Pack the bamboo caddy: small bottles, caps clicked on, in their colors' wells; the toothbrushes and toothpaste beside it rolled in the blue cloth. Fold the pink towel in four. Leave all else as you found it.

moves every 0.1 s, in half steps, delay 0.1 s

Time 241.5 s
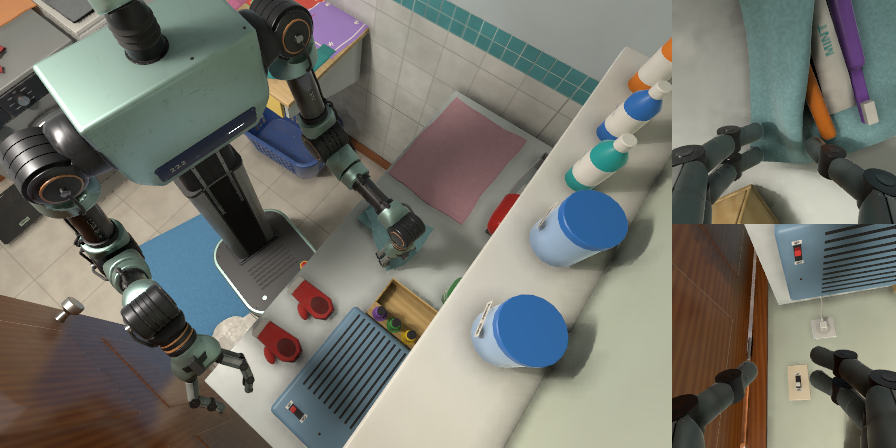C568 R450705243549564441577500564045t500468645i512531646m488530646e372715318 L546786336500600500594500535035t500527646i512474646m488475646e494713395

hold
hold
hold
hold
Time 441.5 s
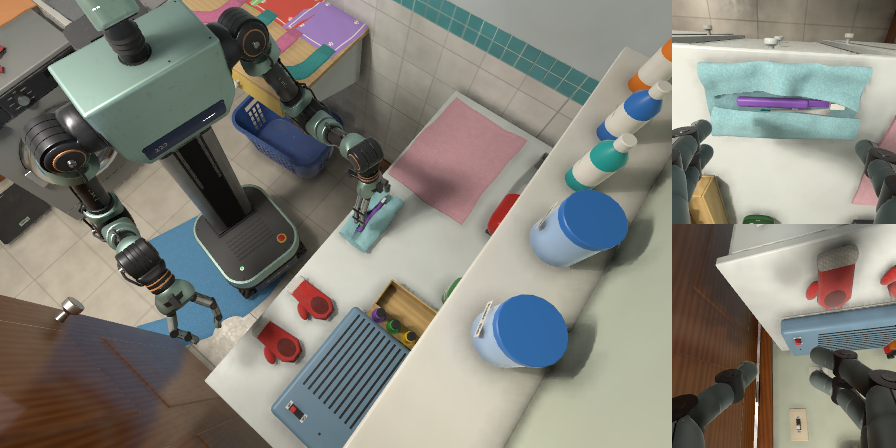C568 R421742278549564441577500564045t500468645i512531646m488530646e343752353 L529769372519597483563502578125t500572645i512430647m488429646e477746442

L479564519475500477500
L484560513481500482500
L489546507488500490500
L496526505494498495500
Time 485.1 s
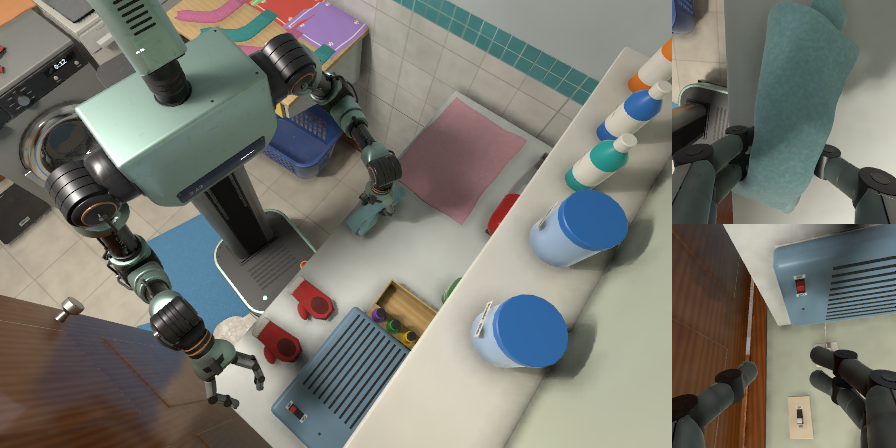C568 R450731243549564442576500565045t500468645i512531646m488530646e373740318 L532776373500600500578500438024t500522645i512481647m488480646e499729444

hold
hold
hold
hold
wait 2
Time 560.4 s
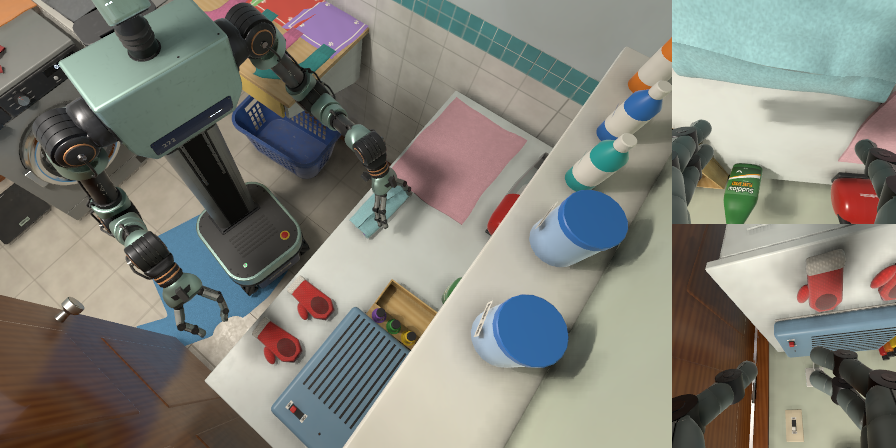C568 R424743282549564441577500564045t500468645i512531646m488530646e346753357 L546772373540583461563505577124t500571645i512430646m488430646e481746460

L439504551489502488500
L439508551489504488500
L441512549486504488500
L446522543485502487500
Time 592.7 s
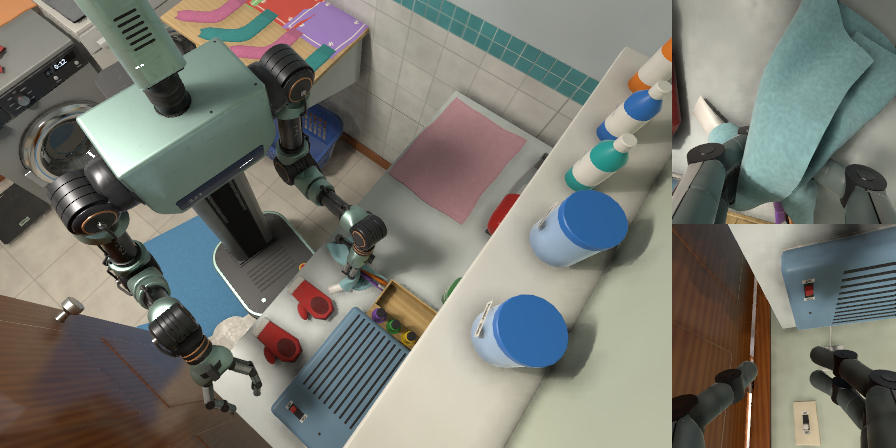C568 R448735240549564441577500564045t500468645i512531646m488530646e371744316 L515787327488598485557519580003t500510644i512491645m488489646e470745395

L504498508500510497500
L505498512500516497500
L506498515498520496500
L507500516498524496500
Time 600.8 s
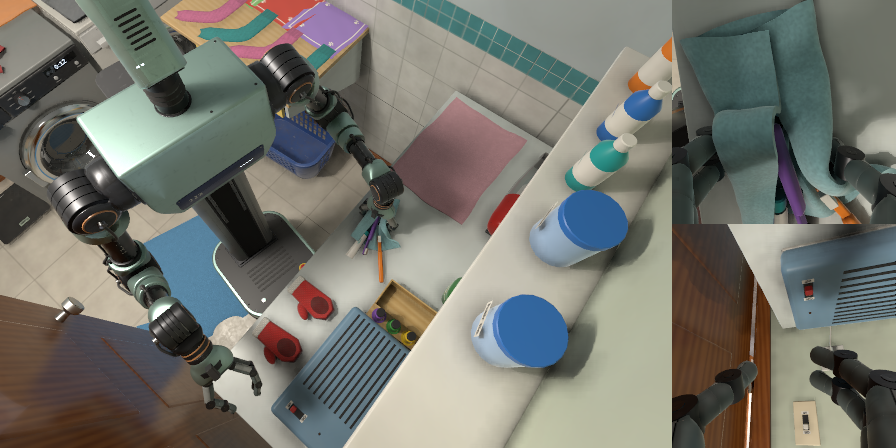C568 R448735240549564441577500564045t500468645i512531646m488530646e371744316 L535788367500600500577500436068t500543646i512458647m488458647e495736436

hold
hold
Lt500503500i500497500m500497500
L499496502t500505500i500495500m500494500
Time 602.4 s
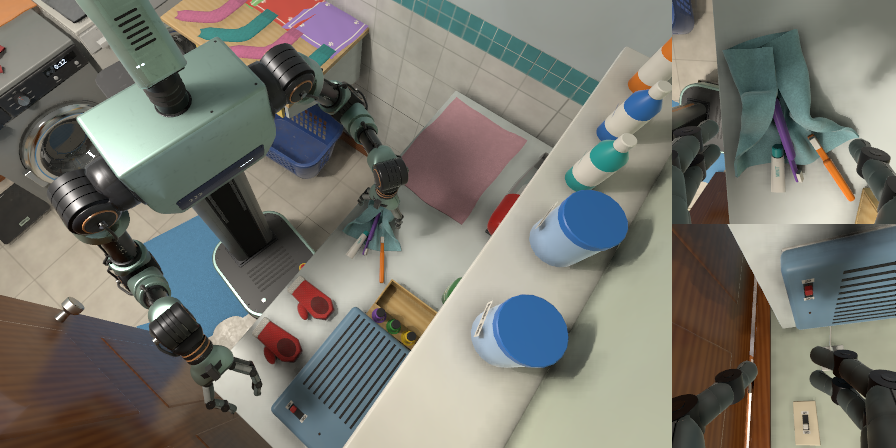C568 R449735240549564441577500564045t500468645i512531646m488530646e371744316 L535768366500600500577500436114t500567646i512435647m488435647e507731437

hold
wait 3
L498498499
hold
hold
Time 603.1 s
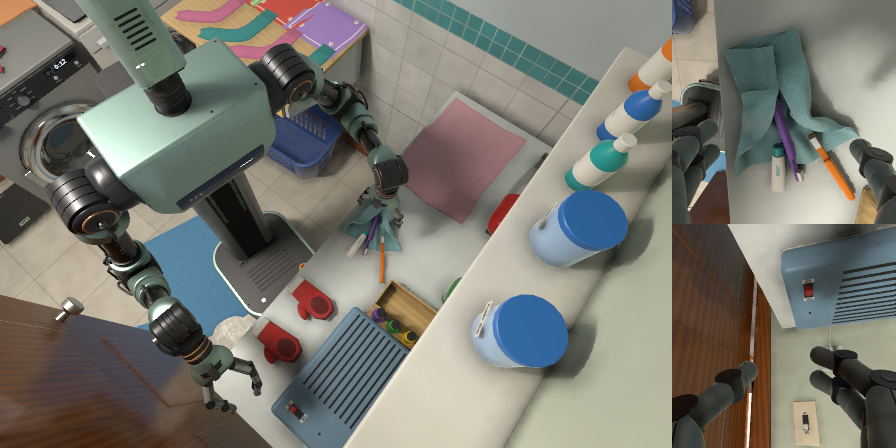C568 R448735240549564441577500564045t500468645i512531646m488530646e371744316 L534767366500600500577500436115t500567646i512435647m488435647e507731437

hold
Lt500498500
L501500506500498500500t500492501i500504501m500504501
L501500508t500495500i500503500m500504500
L501498508500498500500i500503499
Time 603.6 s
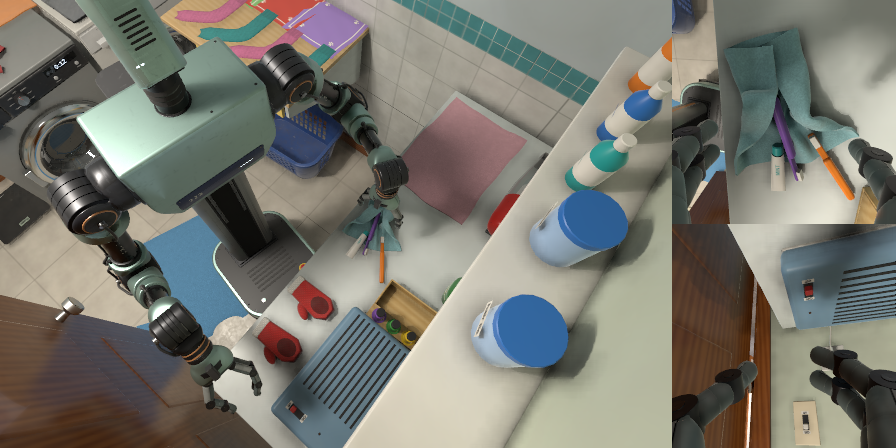C568 R448735240549564441577500564045t500468645i512531646m488530646e371744316 L535768366500600500577500437112t500565646i512435647m488435647e507730437

L504498508500496500500t500499499i500502499m500503499
L504500508t500495499i500503499m500503499
L502500510500498500500t500498500i500504500m500503500
L504500511498496499500t500494500i500505500m500504500
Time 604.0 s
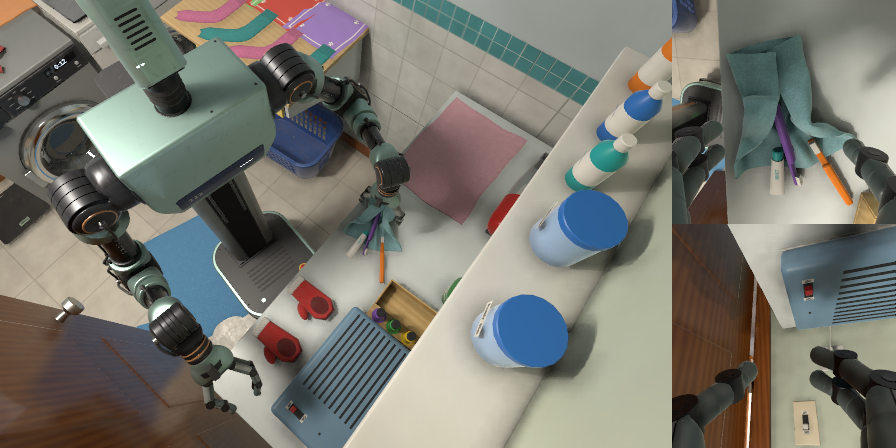C568 R448735240549564441577500564045t500468645i512531646m488530646e371744316 L535768367499600500579501438103t500560646i512440647m488441647e509728440

L502500510t500498500i500505500m500505500
L502500510500498500500t500494500i500509500m500508500
L502500510500498500500t500492500i500505500m500505500
L505502509500496500500t500492500i500505500m500508500
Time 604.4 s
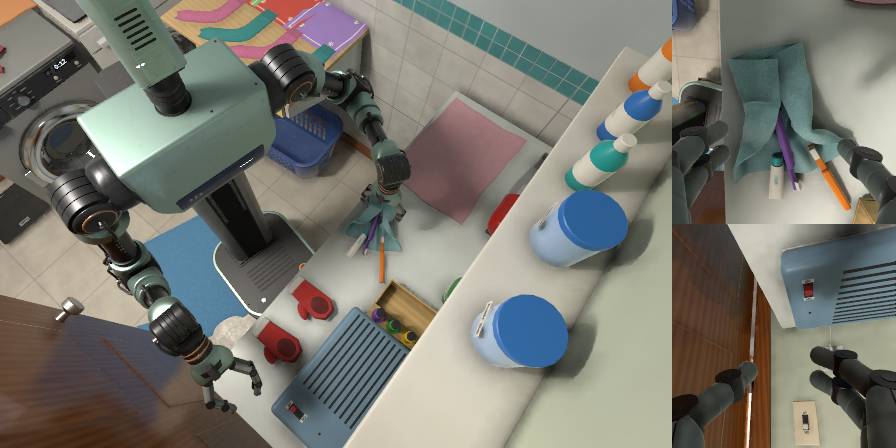C568 R448735240549564441577500564045t500468645i512531646m488530646e371744316 L536768369500600500580500440092t500556646i512446647m488446647e512724444

L504502511500496500500t500493500i500505500m500505500
L502502510500496500500t500494500i500509500m500508500
L504500511502496501500t500494500i500505500m500505500
L505500512502496501500t500494500i500505500m500505500
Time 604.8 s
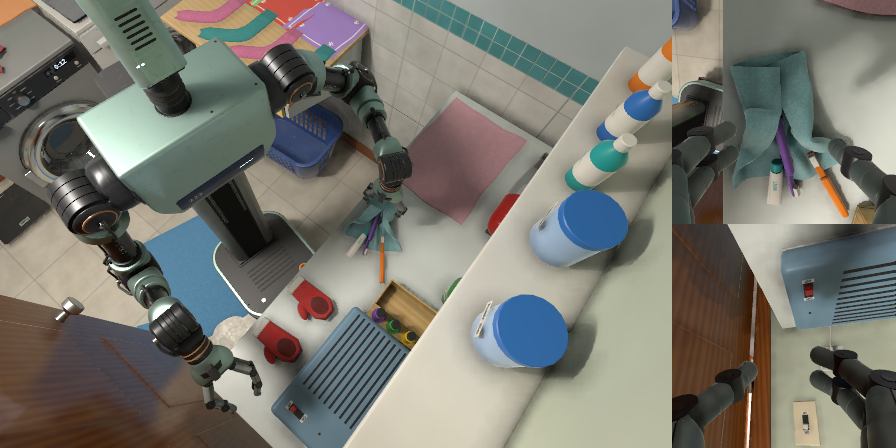C568 R449735240549564441577500564045t500468645i512531646m488530646e371744316 L538769371500600500582500442077t500547646i512453647m488453647e514720447

L505502512502496501500t500494500i500505500m500505500
L505504512502496501500t500493500i500509500m500505500
L505504512500496503500t500496500i500505500m500505500
L504504514t500495500i500505500m500505500
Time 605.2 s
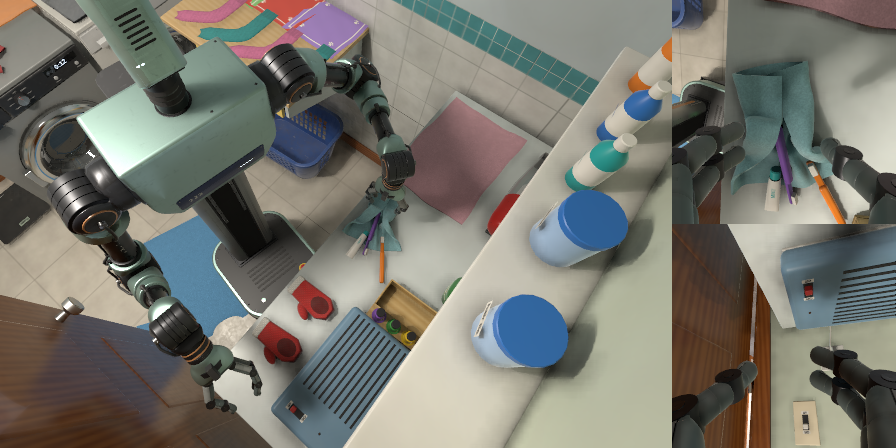C568 R449735240549564441577500564045t500468645i512531646m488530646e371744316 L539770374499600501583502445063t500540646i512459647m488459647e517716449

L505504512500496500500t500495500i500505500m500505500
L505504512502496501500t500495500i500509500m500509500
L504506511502496501500t500495500i500505500m500505500
L504506511502496501500t500495500i500505500m500508500
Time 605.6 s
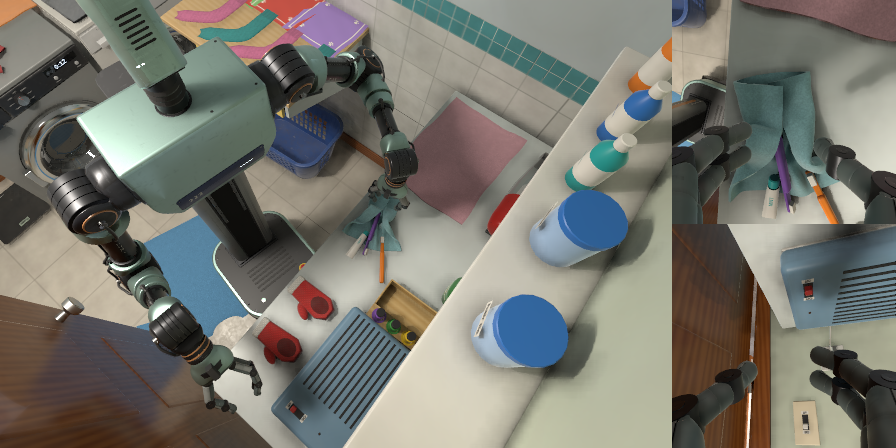C568 R449735240549564441577500564045t500468645i512531646m488530646e371744316 L541771376497600502585503447052t500534646i512466647m488465647e519712451

L504506511502496501500t500494500i500505500
L502508510500496503500t500494500i500509500m500509500
L501510508t500494500i500505500m500505500
L501512506500498500500t500494500i500505500m500505500
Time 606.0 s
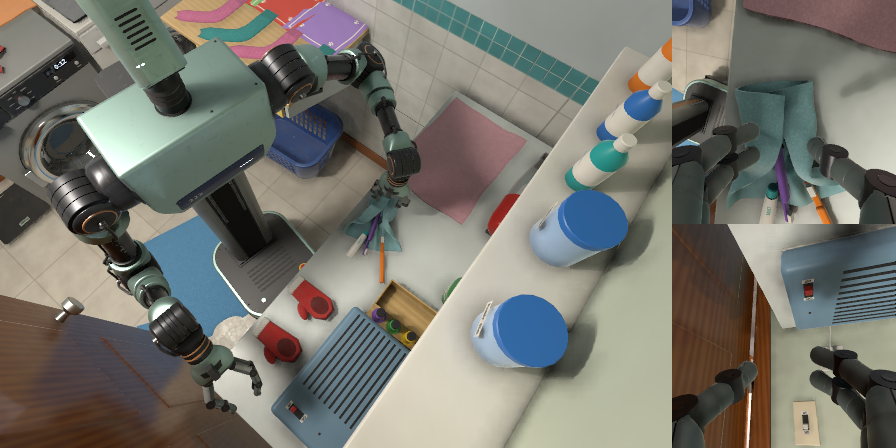C568 R449735240549564441577500564045t500468645i512531646m488530646e371744316 L542773378496600502586505450038t500528646i512472647m488473647e520710453

L501516506t500494500i500505500m500505500
L499520504t500494500i500505500m500505500
L499522504t500494500i500505500m500505500
L499520504t500494500i500505500m500505500
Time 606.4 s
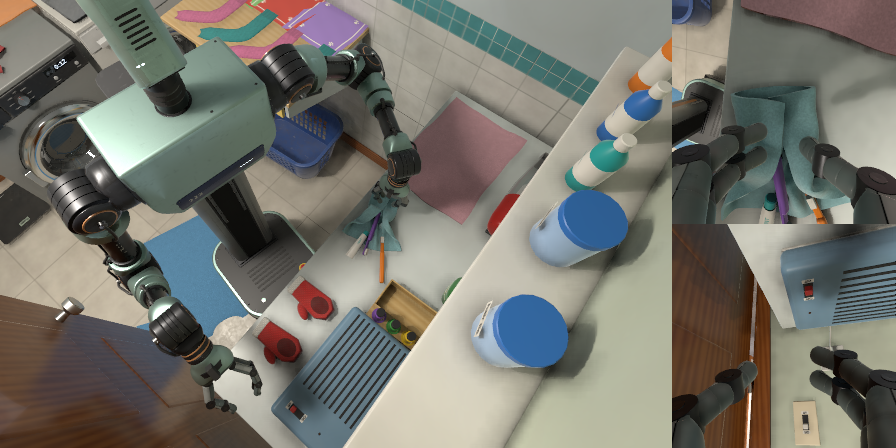C568 R449735240549564441577500564045t500468645i512531646m488530646e371744316 L542777380495600502587505450025t500521646i512478647m488479647e518712453

L500518503i500505500m500505500
L499512502t500499500i500502500m500502500
L499504502t500494498i500505499m500505499
Lt500499500i500503500m500502500
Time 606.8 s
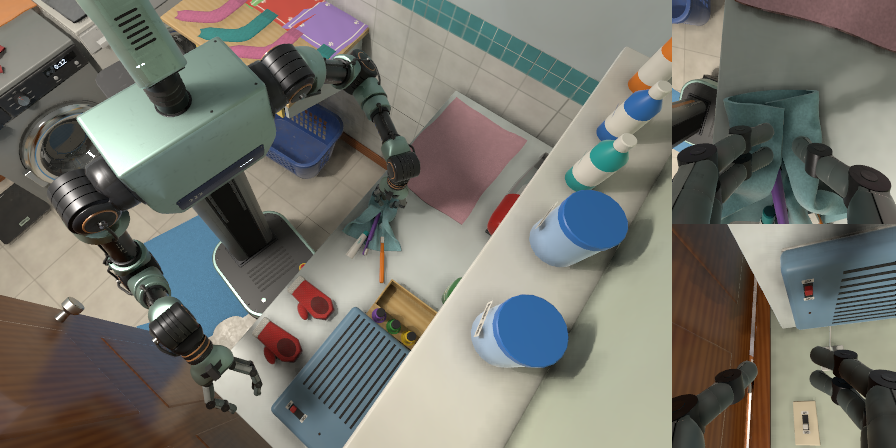C568 R449735240549564441577500564045t500468645i512531646m488530646e371744316 L543781380495600502587505451015t500516646i512483647m488484647e515715452

Li500502500
hold
L497498500t500502500
L497502500t500501500
L497508500
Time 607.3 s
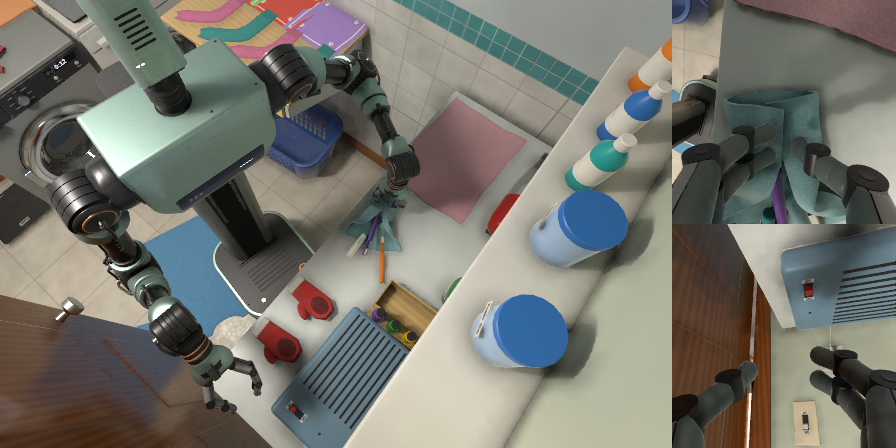C568 R449735240549564441577500564045t500468645i512531646m488530646e371744316 L543781380495600502587505451011t500514646i512486647m488486647e515715452

L497510500
L499510502
L499510502
L497510500
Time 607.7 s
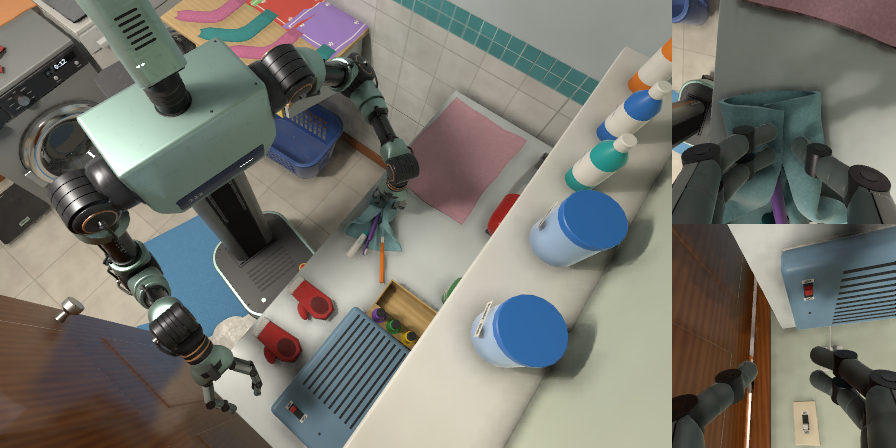C568 R449735240549564441577500564045t500468645i512531646m488530646e371744316 L543784380495600502587505450012t500515646i512486647m488486647e513718451

L497508500
L499508502
L499508502
L499508502
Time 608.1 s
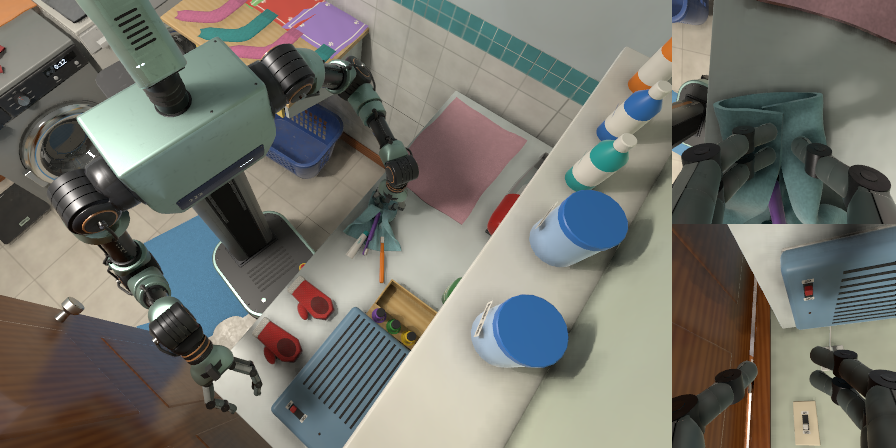C568 R449735240549564441577500564045t500468645i512531646m488530646e371744316 L543786380495600502587505451012t500515646i512486647m488486647e511720450

L499508502
L500508500
L499498502
hold
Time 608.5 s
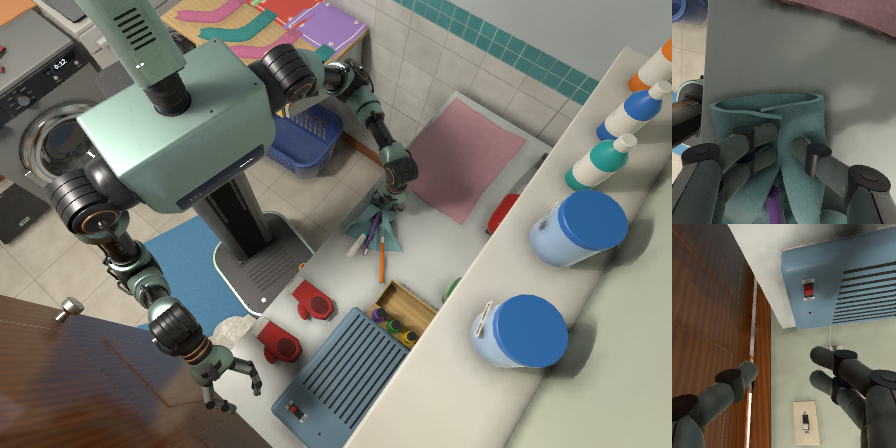C568 R448734240549564441577500564045t500468645i512531646m488530646e371744316 L543788380495600502587505450011t500515645i512486646m488486647e510721449

Lt500501500
hold
hold
hold
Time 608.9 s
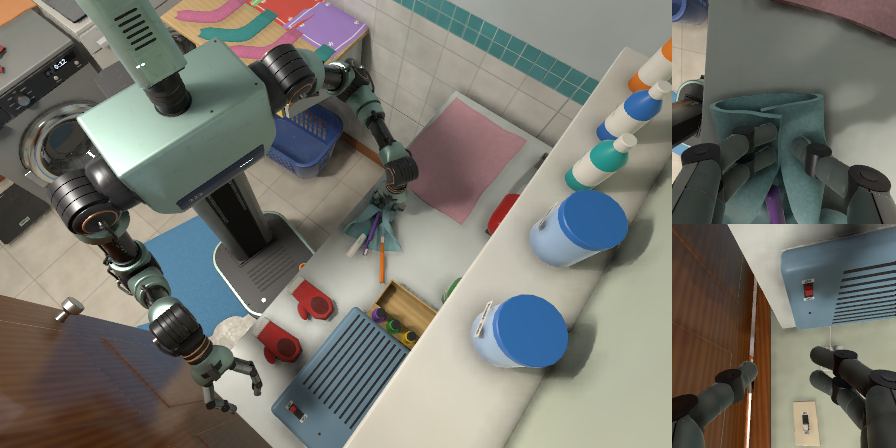C568 R449735240549564441577500564045t500468645i512531646m488530646e371744316 L543787380495600502587505451012t500515645i512486646m488486647e510721450

Lt500504501i500497501m500497500
L500500503i500496501m500496500
L502498504500502500500t500505501i500495501m500495500
L503498505t500508500i500491501m500493500
L503500505500502500500t500507500i500493500m500496500
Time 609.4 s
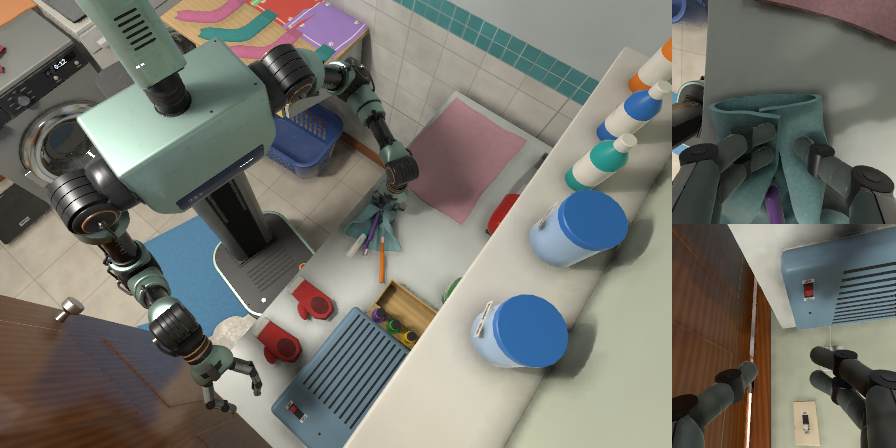C568 R448735240549564441577500564045t500468645i512531646m488530646e371744316 L543787380495600503586505450018t500518646i512484647m488482647e511720450

L503500505500502500500t500511499i500489500m500494500
L502500507500502500500t500508500m500497500
L502500507500504500500t500511500i500488500m500494500
L503498505t500509500i500489500m500495500
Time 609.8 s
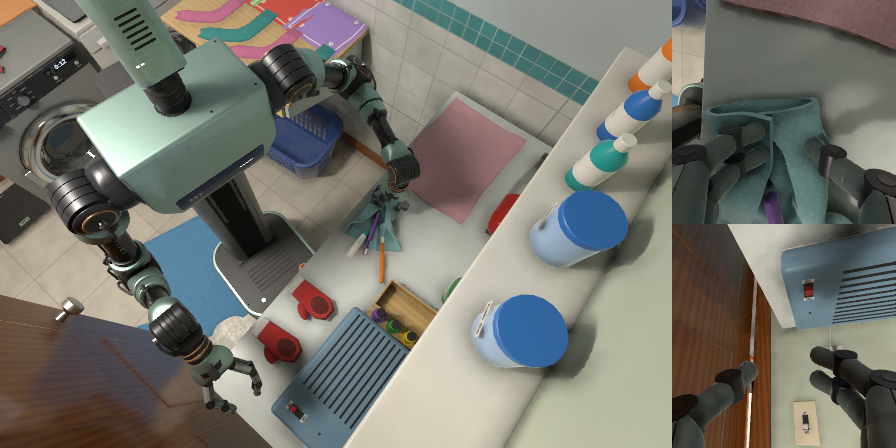C568 R448735240549564441577500564045t500468645i512531646m488530646e371744316 L544787382495600503586506449034t500527645i512474647m488477646e512719451

L503498505498502499500t500511499i500488499m500492500
L503500505498502499500t500510499i500494499m500492500
L503500505500502500500t500509500i500499500m500493500
L503498505500502500500t500510500i500499500m500492500
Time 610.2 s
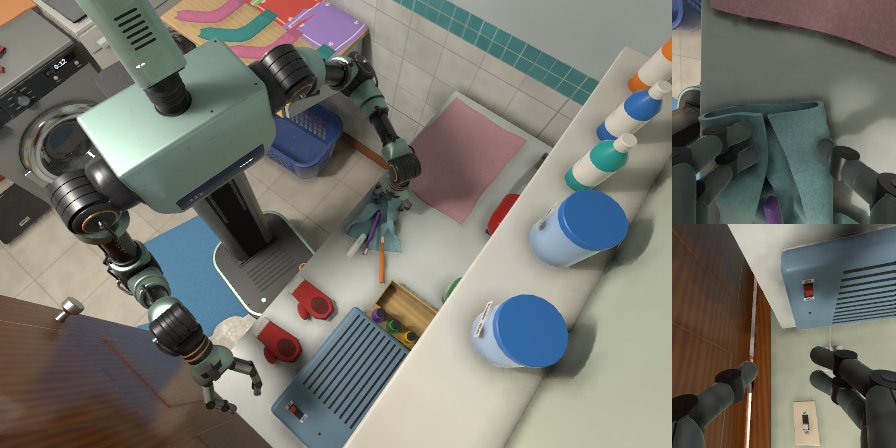C568 R449735240549564441577500564045t500468645i512531646m488530646e371744316 L545787383496600502584505447054t500538644i512463646m488470646e513717452

L503498505500504500500t500504501i500499501m500493500
Lt500501500i500496500m500492500
L503498505500502500500t500497501
L503498505500502500500t500500501i500494500m500494500
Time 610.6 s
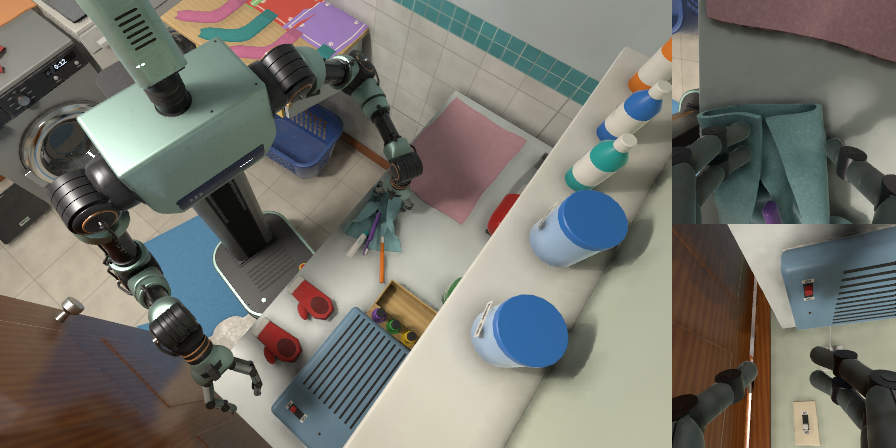C568 R449735240549564441577500564045t500468645i512531646m488530646e371744316 L546787383495600503583505445065t500544645i512462646m488462646e514716452

L502500507500504500500m500495500
L501500506t500502500
L502498507500502500500t500504500i500495500m500494500
L503498505500502500500t500503500i500497500m500496500
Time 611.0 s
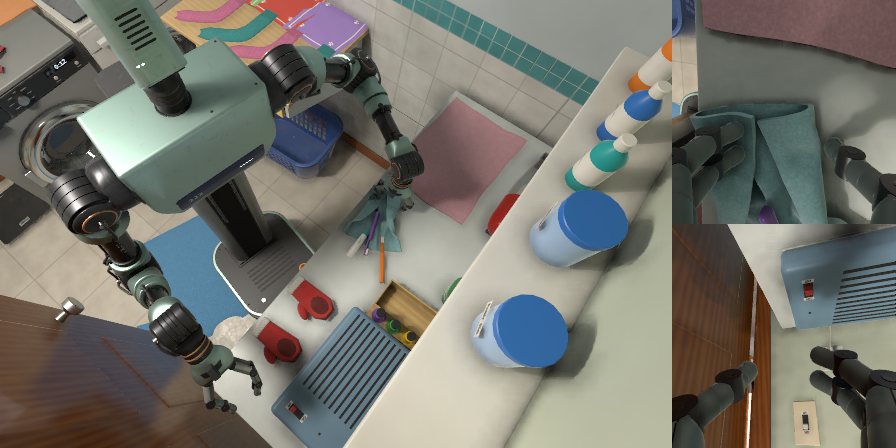C568 R449735240549564441577500564045t500468645i512531646m488530646e371744316 L547788385495600503582505443070t500544646i512457646m488457646e515715453

L503500505t500506500i500493500m500493500
L503500505498504499500t500503500i500497500m500497500
Lt500507500i500493500m500493500
L500498503500502500500t500503500i500497500m500496500
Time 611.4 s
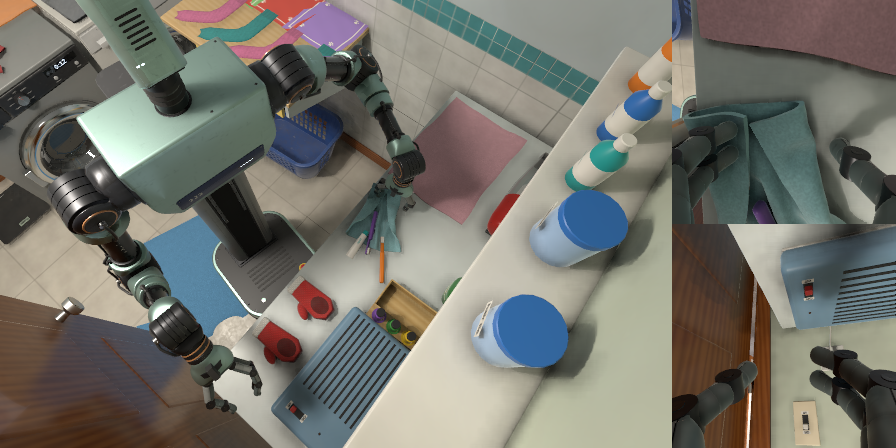C568 R449735240549564441577500564045t500468645i512531646m488530646e371744316 L548788386496600503581505442080t500549646i512452646m488452646e516713454

L499498502500502500500t500508500i500490500m500489500
L497498500501504498500t500501500i500495500m500495500
Lt500508500i500488500m500488500
L500500500500502500500t500502500i500497500m500494500
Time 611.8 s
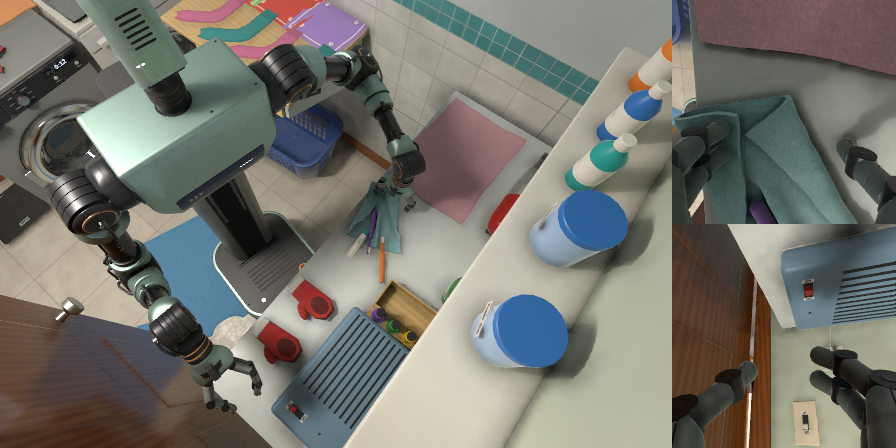C568 R449735240549564441577500564045t500468645i512531646m488530646e371744316 L548788386496600503580505440093t500555646i512444647m488444647e516713453

L500500500t500510500i500493500m500487499
L497498500500502500500t500503500i500500499m500494499
L497498500500504500500t500509500i500493500m500488498
Lt500503500i500497500m500494499
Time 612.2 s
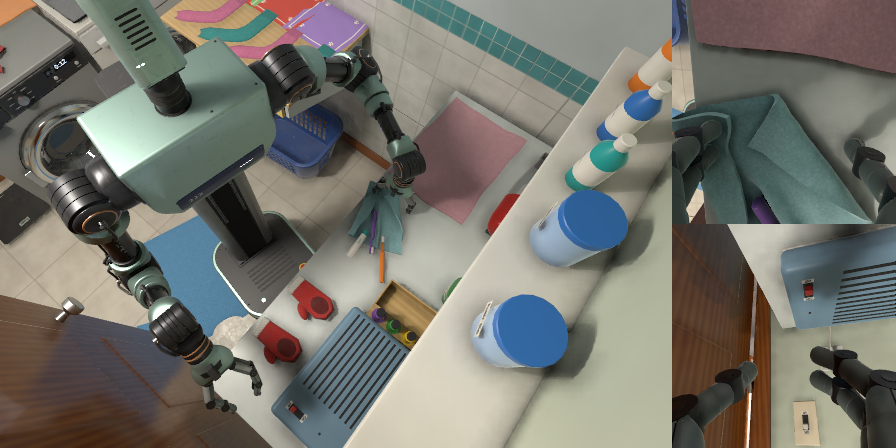C568 R449735240549564441577500564045t500468645i512531646m488530646e371744316 L548788386495600503579506439108t500562646i512439646m488434646e515714453

L499500502498502499500t500509499i500492500m500489498
L499500502498502499500t500503499i500498500m500496499
L499498502500504500500t500507500i500492500m500491499
Lt500506500i500494500
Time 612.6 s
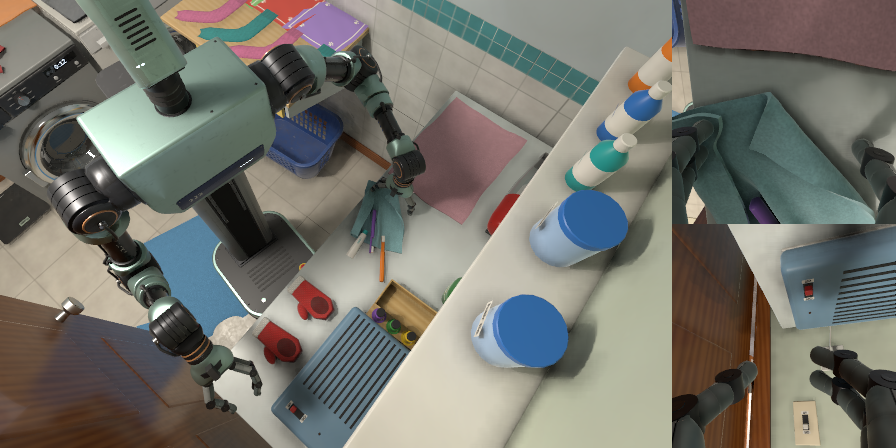C568 R449735240549564441577500564045t500468645i512531646m488530646e371744316 L548788386496600503578505437123t500569645i512432646m488426645e515713453

Lt500505500i500494500m500495500
L497500500i500499500m500502501
Li500501500m500506502
Lm500507501
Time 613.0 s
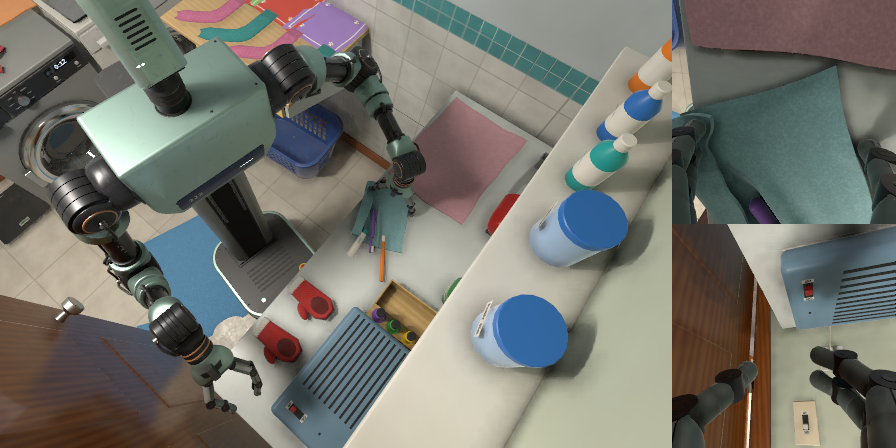C568 R449735240549564441577500564045t500468645i512531646m488530646e371744316 L548788386495600503577505437126t500574645i512425646m488421645e515714453

Li500501500m500505501
hold
hold
hold
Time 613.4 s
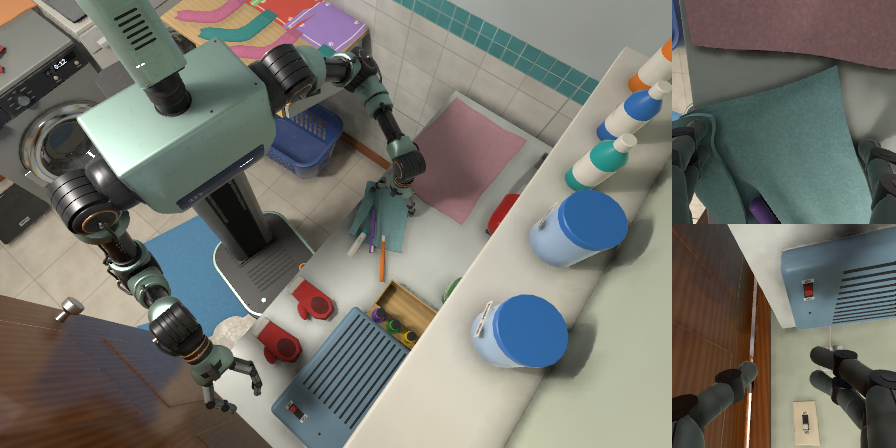C568 R449735240549564441577500564045t500468645i512531646m488530646e371744316 L548788386495600503577506437126t500575645i512426646m488427646e515714453

hold
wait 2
L500476500t500499500i500501500
L500454500t500496500i500505500m500504500
L497452497498498499500t500491503i500507502m500507502
